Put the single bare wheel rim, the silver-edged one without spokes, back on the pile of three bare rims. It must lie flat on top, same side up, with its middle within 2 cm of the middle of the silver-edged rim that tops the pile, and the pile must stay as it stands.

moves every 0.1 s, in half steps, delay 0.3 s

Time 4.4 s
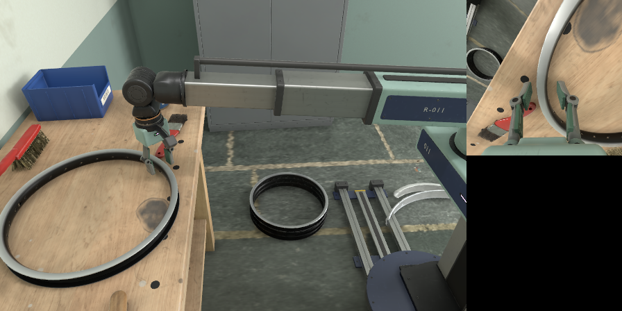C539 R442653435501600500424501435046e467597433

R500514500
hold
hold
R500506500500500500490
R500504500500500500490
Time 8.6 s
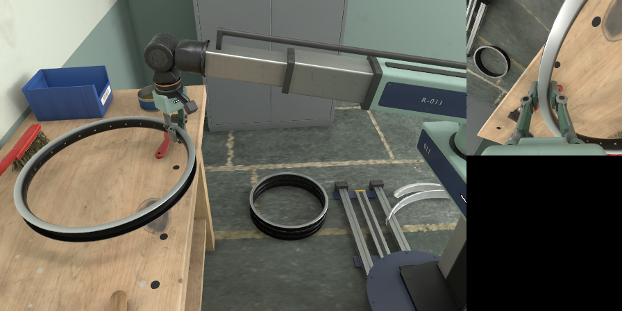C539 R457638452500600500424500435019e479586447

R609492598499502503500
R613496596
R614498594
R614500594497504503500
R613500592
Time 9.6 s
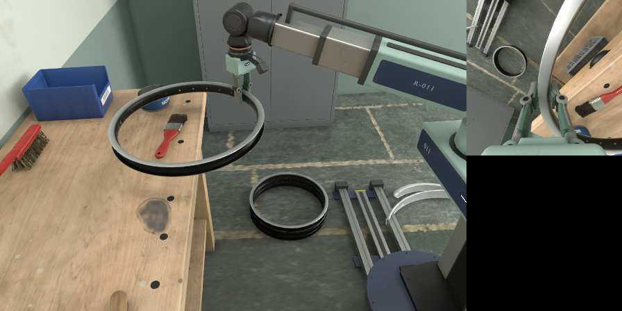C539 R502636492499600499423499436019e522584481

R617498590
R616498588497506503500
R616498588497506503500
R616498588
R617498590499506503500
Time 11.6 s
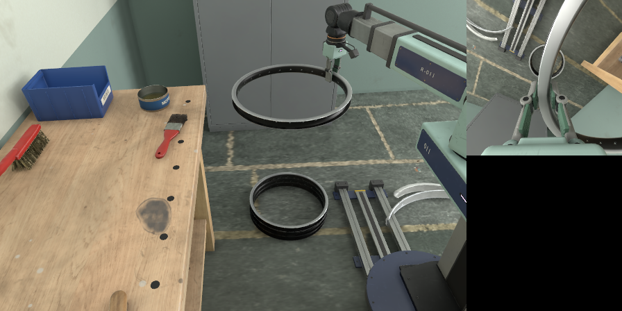C539 R587665565500600499415499447019e596607541

R530628557
R526630554497506503500
R525632552
R523632551497504503500
R520632550498504505500
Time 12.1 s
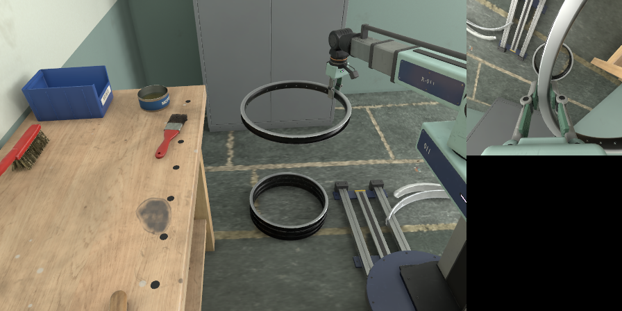C539 R594691578500600499413499451020e602629553

R517634549498504505500
R515636548498504505500
R512636547
R510636546497504503500
R509636544
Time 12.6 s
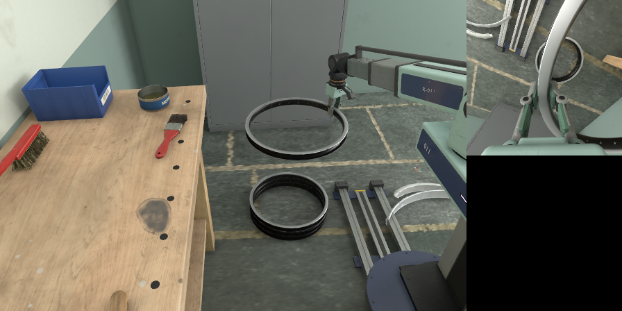C539 R599720588500600499411499454020e605653565

R507636545
R504636544498502505500
R504636544
R502636543498502505500
R502638543
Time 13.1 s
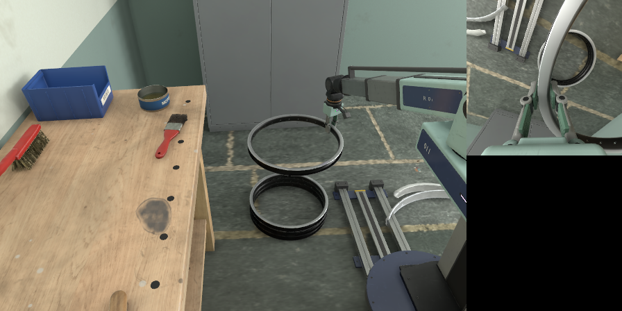C539 R601749598500600499411500455020e606679575

R500638544
R499638542
R499638542
R498636540
R498636540
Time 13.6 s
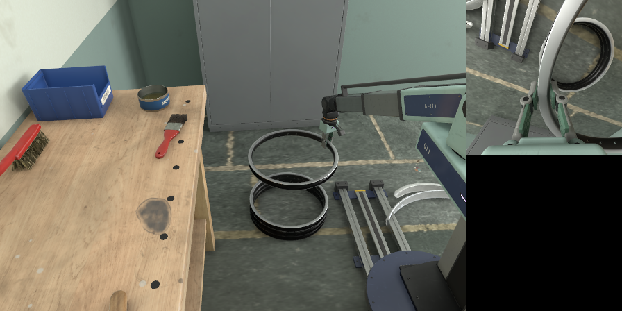C539 R601778607500600499410500456020e606706586

R496626539
R496612535
R496588526
R497562517
R498534510
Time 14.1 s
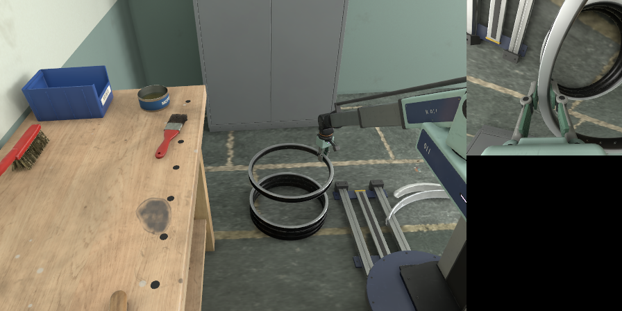C539 R601806616500600499410500456020e606733595

hold
hold
hold
hold
R500500500
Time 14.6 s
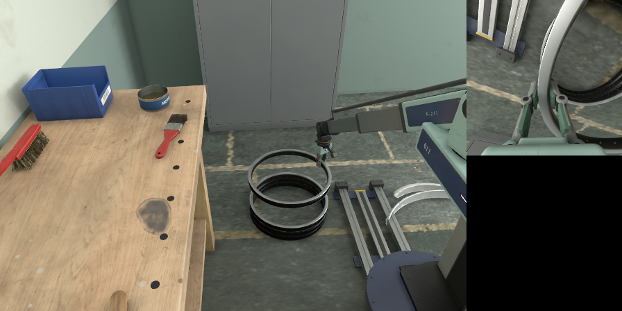C539 R600817619500600499410499456020e605745600

R500512500
R500528500
hold
hold
hold
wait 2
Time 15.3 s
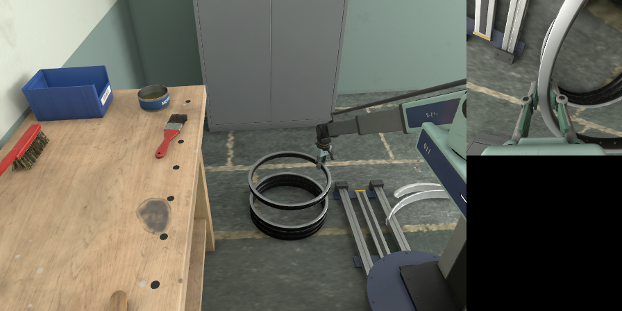C539 R600821619500600499410500456020e605749600

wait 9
R500502500
R500514500e500516500
R500532500e501534502
R500550500e500552500
R500556500e503558501
R500552500e501554502
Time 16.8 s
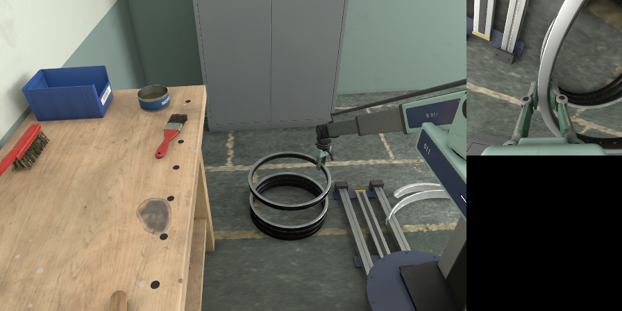C539 R600822619500600499410499456020e605750600

R500550500e501552502
R500554500e503556501
R500552500e501552502
R500538500
hold
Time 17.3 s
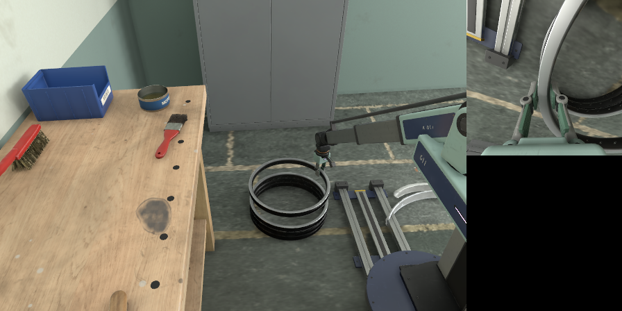C539 R600834619500600499410500456020e605761600

hold
hold
hold
hold
hold
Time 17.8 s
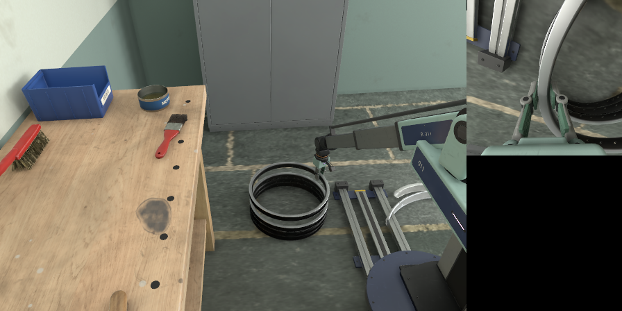C539 R600840619500600499410499456020e605768600

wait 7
R500502500
R500508500
R501518502
R503526501
R503534501
R502540499498500505500
R500544500
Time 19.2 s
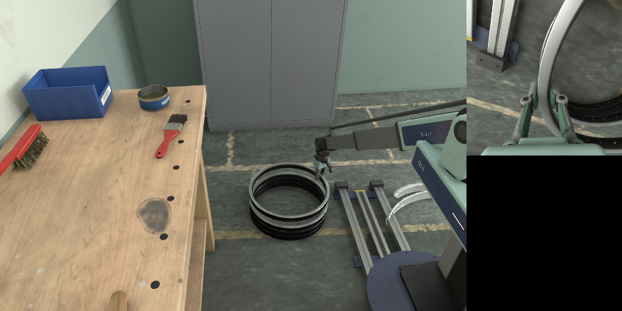C539 R601842619500600499410499456020e605769600

R500544500
R500540500496500506500
R500532500
hold
hold
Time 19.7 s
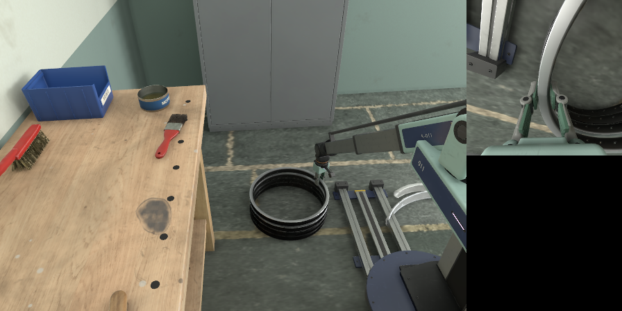C539 R601851619499600499410499456020e606777601

R499506498
hold
hold
R499508498499500498536
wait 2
R500506500
hold
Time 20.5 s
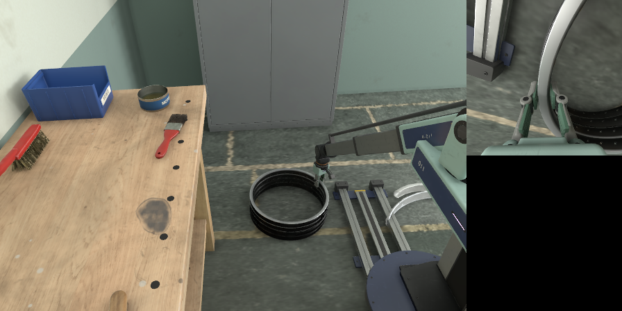C539 R601853619499600499410498456020e606780601

hold
R500490500
R500472500
R500446500
R500422500
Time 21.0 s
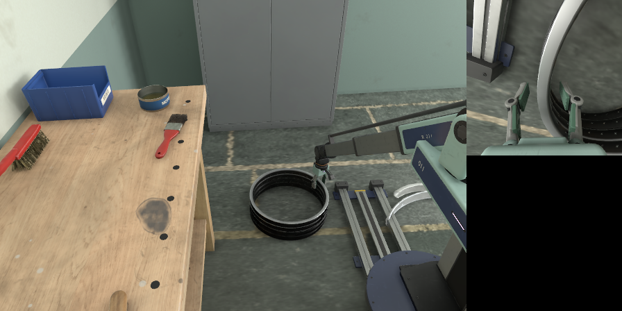C539 R601854619499600498410498456056e606781601

R500404500
R500396500
R498404501
R500424500
R498450501
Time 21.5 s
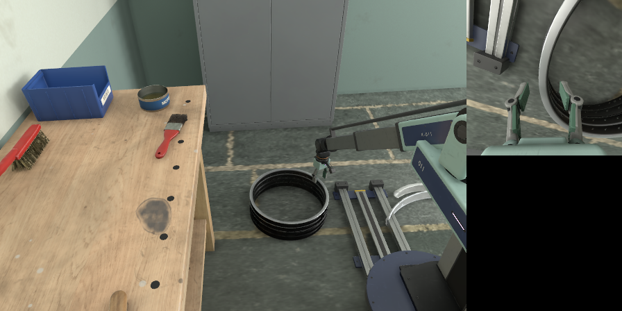C539 R601841619499600499410498456056e606771601

R500476500
R500490500
hold
hold
hold
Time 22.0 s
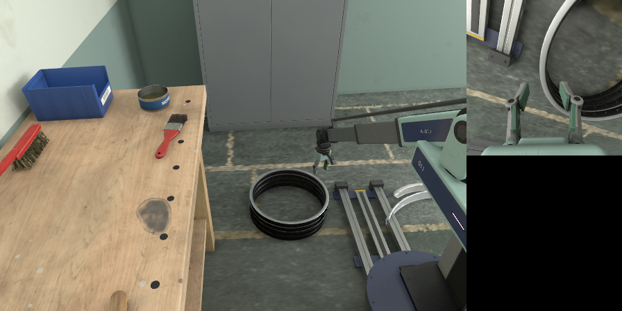C539 R601828619499600498410498456056e606757600

hold
hold
hold
hold
hold
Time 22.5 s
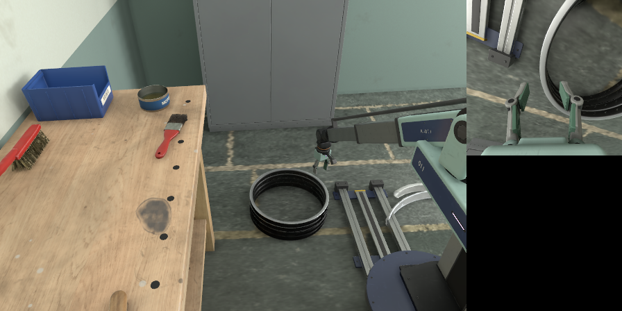C539 R601828619499600498410498456056e606757600

hold
hold
hold
hold
hold
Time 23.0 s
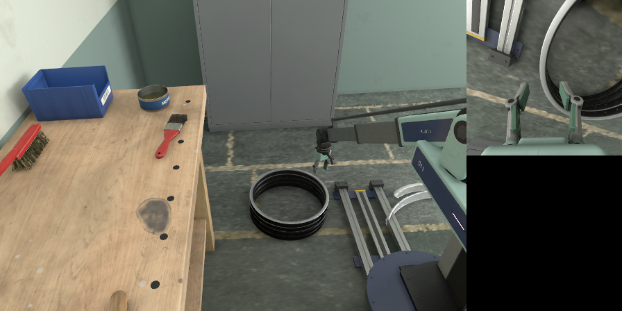C539 R601828619499600498410498456056e606757600

done
